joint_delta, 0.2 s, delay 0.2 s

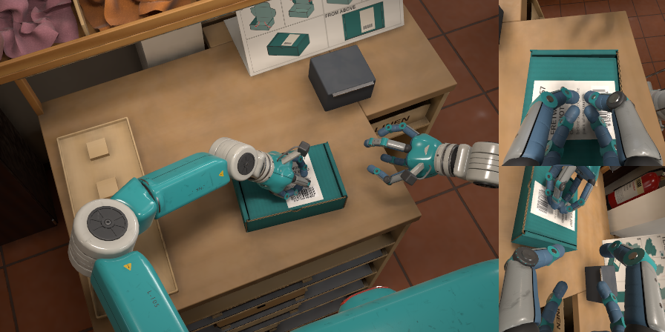R joints 23 56 -26 138 45 -55 99, 429 -166 165, 64 59 -50, 76 -61 25, 60, tips 0 -36 123, 37 0 123, 0 37 123, -37 0 123. L joints 89 37 -97 90 -56 33 -91, 459 -18 80, -5 -64 -77, -75 -48 45, 13, tips 0 13 123, 14 0 123, 0 -13 123, -13 0 123. Torso joints 467. Base. Camera -1 225 1168, 43 -13 -89, -33 -94 -2

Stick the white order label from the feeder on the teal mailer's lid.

R499500500500499500500499t500500500i499500500m500500500r500500500 L508504490514502491506501t500500500i500500500m500499500r499500500 B500500500
